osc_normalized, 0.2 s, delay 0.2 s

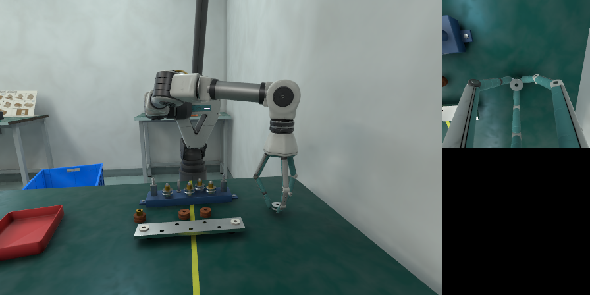R 801 15 23, 0 0 -100, 75 66 0, 24, tips 0 -17 199, 16 10 199, -16 10 199. Base. Camera 1295 -349 329, -90 37 -24, 38 93 0

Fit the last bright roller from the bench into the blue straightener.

[-0.147, -0.177, 0.185, 0.001, -0.002, 0.025, 0.89, 0.000, 0.000, 0.000, 0.000, 0.000, 0.000, 0.000, 0.000, 0.000, 0.000, 0.000, 0.000]
